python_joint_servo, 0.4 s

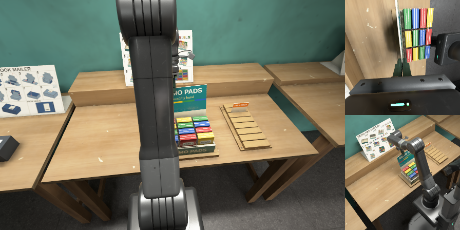R joints 1 33 73 -3 87 90, 533 -81 254, -24 -4 -97, -97 0 24, 2. Torso joints 473. Base. Head -6 44. Camera -87 -9 698, 71 -8 -70, -11 -99 0
arm.servo_j([0.012, 0.584, 1.280, -0.047, 1.522, 1.562])
arm.gripper.move(0.002)
torso.move(0.473)
base.move(0.000, 0.000, 0.000)
head.move(-0.110, 0.771)

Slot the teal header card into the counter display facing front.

arm.servo_j([0.012, 0.595, 1.267, -0.049, 1.524, 1.562])
arm.gripper.move(0.000)
head.move(-0.108, 0.771)
